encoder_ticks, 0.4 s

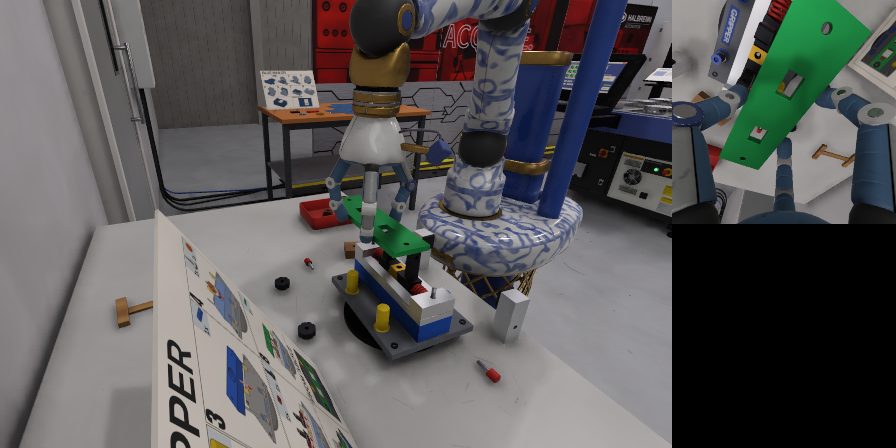R joints -30 28 -27 80 13 74 18, 556 94 176, 1 -1 -100, 96 -29 1, 70, tips 0 -46 147, 36 21 146, -35 21 146. Torso joints 488. Base. Camera 899 411 394, -60 -67 -44, -75 66 2
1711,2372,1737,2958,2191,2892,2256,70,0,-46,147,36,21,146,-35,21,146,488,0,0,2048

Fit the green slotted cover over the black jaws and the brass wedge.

1649,2327,1744,3050,2173,2845,2313,55,0,-37,146,33,15,145,-33,15,145,488,0,0,2048
